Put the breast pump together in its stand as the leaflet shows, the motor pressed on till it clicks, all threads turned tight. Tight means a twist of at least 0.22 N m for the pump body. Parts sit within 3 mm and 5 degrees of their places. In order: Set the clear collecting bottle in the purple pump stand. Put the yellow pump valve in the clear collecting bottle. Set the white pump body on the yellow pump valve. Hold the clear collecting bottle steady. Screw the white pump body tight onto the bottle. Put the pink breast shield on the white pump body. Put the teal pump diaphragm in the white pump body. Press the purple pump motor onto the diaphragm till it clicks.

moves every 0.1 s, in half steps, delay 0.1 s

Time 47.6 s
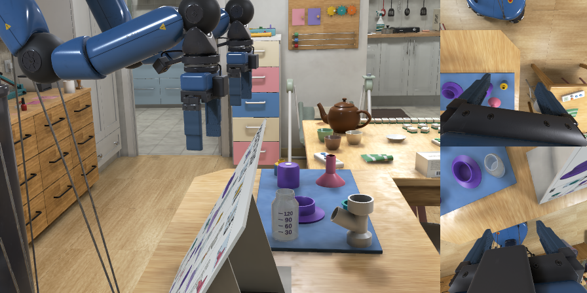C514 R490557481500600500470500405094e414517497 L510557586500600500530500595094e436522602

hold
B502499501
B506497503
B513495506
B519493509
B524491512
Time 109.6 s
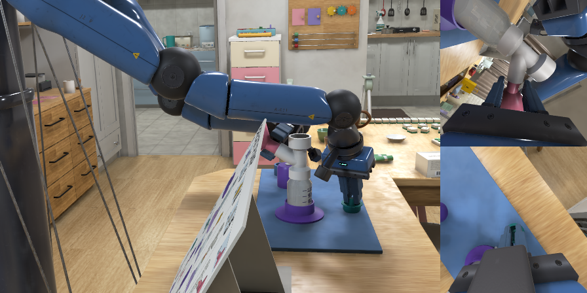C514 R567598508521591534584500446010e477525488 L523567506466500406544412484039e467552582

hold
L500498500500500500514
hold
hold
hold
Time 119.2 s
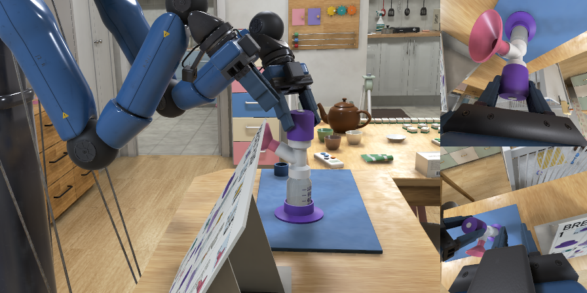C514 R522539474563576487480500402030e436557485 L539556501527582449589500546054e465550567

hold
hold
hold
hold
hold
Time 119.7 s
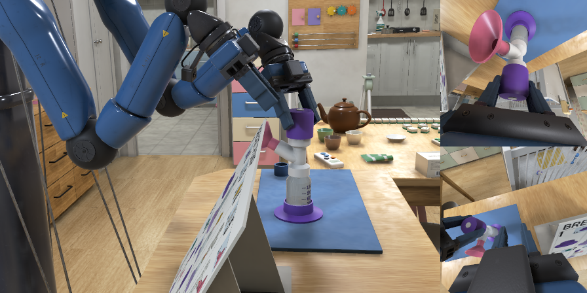C514 R521539474563576487480500402030e436557485 L539555502527582449589500546054e465550567

L498502500
L498506500500500500522
L500506500
L500504500
hold
hold
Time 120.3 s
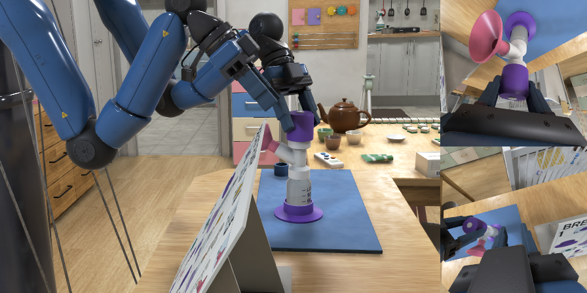C514 R521539474563576487480500402030e436557485 L539556501527582449589500546054e465550567

hold
hold
hold
hold
L492460518498498502500
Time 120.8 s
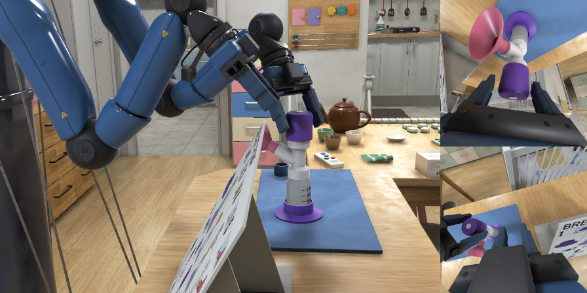C514 R521539474563576487480500402030e436557485 L539556501527582449589500546076e465550568

L488420534498496502500
L498408528498494504500
L512416512496494506500
L528428492496492506500
L540442475498490506500
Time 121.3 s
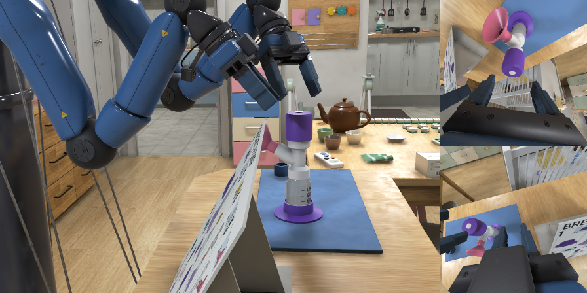C514 R521539474563576487480500402030e436557485 L539538507527581448587503550076e472545566

L544454463498490506500
L543462459498490506500
L537474461498492504500
L532482466498494502500
L520490478498496502500
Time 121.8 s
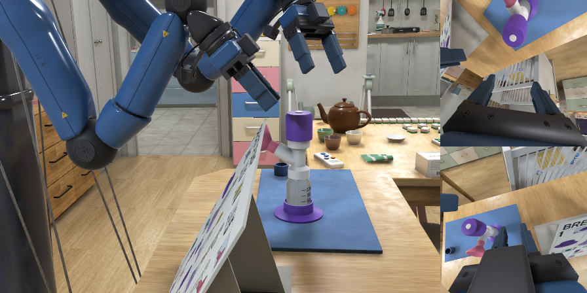C514 R521539474563576487480500402030e436557485 L550527498526582449582509557076e483532558

L510496490
L502500496
hold
L498498500500498500500
hold
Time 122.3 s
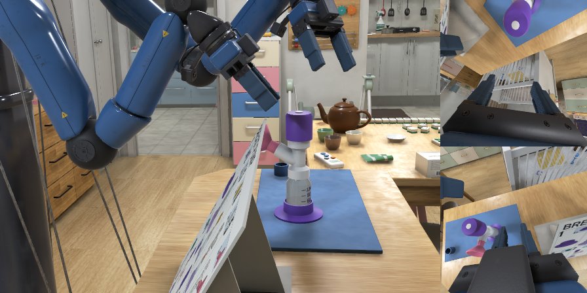C514 R521539474563576487480500402030e436557485 L553526494526582449581511558076e485529556

hold
hold
L500500502
hold
hold
hold
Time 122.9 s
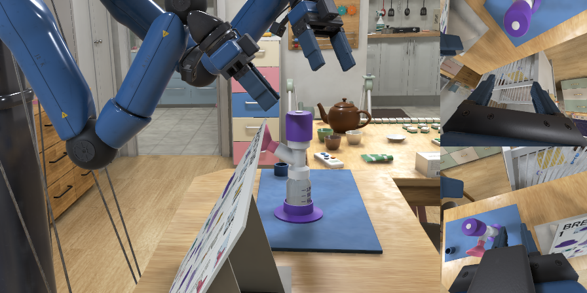C514 R521539474563576487480500402030e436557485 L553526494527582449580511559076e485529556

hold
hold
hold
L500500500
hold
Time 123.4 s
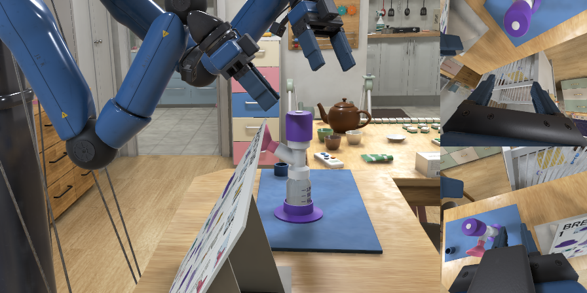C514 R521539474563576487480500402030e436557485 L553526494527582449580511559076e485529556

hold
